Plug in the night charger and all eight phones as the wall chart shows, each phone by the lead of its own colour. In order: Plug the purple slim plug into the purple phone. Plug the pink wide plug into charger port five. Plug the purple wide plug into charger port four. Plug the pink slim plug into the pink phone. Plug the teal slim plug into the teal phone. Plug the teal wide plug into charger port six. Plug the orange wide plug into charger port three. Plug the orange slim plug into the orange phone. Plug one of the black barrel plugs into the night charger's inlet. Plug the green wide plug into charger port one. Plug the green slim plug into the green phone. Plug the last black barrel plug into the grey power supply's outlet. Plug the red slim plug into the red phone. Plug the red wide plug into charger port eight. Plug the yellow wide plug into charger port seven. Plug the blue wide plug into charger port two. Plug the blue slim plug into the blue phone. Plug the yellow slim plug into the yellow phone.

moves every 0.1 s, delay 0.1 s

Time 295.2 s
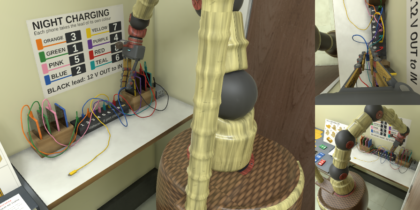C531 R465634518477594475428501569011e514503460

R490499535493500508500
R506498529
R514496520500501502500
R511494511
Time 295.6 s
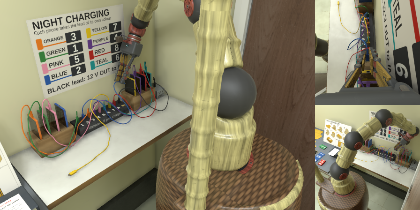C531 R459634532468588465428501569011e513515473

R507493505500500501500
R504491503501500500500
R503490504504500497500
R503488504508500493500
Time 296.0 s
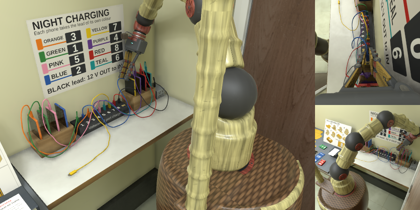C531 R463632535467587465428500569012e516516475

R503490502511500490500
R503493501513500488500
R503495500513500486500
R502495500513500487494
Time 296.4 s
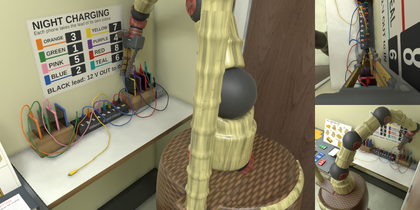C531 R464629537477595477428500569012e513509468

R498490498509500491494
R495481494504500496494
R491472489
R486469482
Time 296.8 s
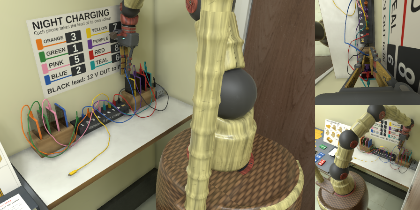C531 R463626537490599489428500570011e510504462

R476477472
R467488463499500501500
R462497458
R461498459
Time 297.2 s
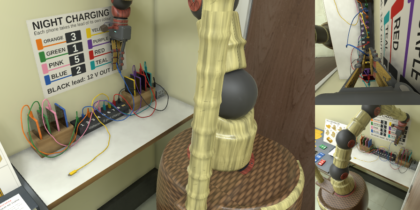C531 R455617527490599489428500570011e508498454

R463499459499500502500
R463498459
R464498458
R463497459
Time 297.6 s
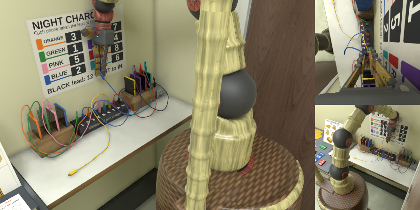C531 R439618510489599489428500570011e503496446

R464499459499500501500
R464499460499500502500
R464499460
R464498460
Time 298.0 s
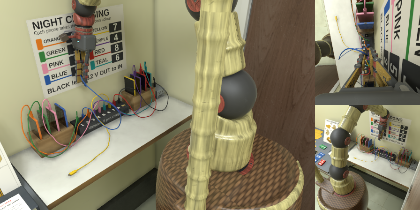C531 R424618494488599488428499570011e497495438

R465499460499500502500
R468502464
R478509475
R489515487
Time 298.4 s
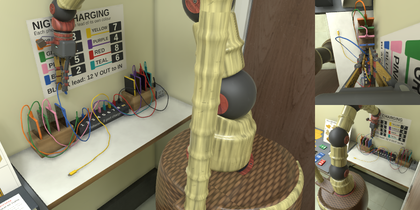C531 R409618478487598488428499570011e491495432

R498512497
R501503500
hold
hold
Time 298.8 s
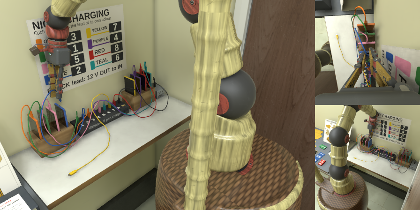C531 R405623474486598487428499570011e488497432

hold
hold
hold
R503498501
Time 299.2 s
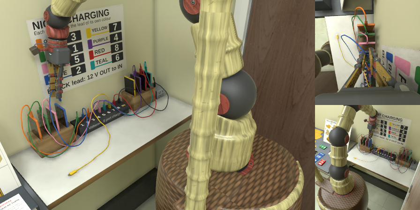C531 R405623474486598488428498570011e488497432

hold
hold
hold
R501498501
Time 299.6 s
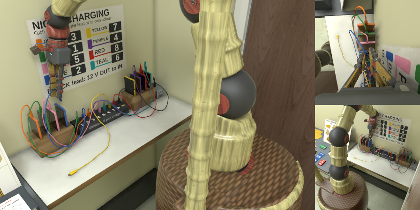C531 R406623474486598488428498570011e488497432

hold
R501499500498500502500
R501501499496500505500
R501503498494499507500
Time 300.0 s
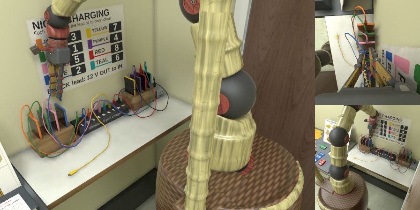C531 R406623475485598487428498570011e488497432

R501504498493499508500
R501503498494500506500
R501501500496500503500
R501500500
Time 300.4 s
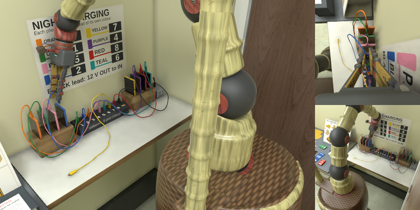C531 R405625474476595479428498569011e490498435

R501502499
R502504499
R502505500
R502506500
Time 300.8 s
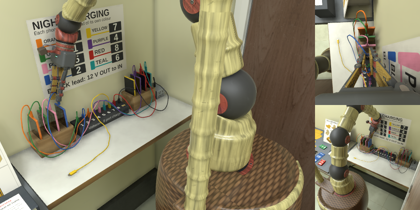C531 R405626474476594477428498569011e489499436

R502508500
R502509500
hold
hold
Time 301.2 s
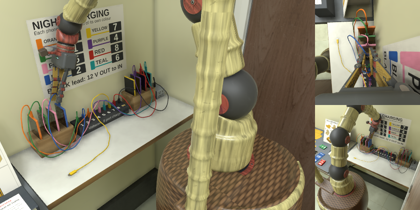C531 R405627474476594477428498569011e489500437

hold
hold
hold
R502506499
R501507499500500500514
